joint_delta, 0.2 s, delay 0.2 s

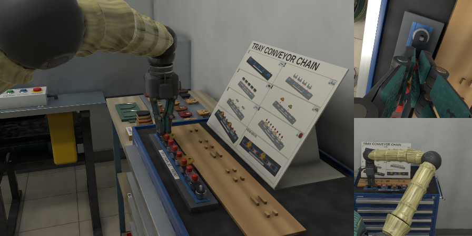R joints 125 26 65 104 -61 -76 -30, 685 2 1025, 1 0 -100, 99 12 1, 7. Torso joints 537. Camera 568 -935 1400, 15 92 -35, 99 -17 -1

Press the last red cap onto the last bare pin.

R499498499498503498498493
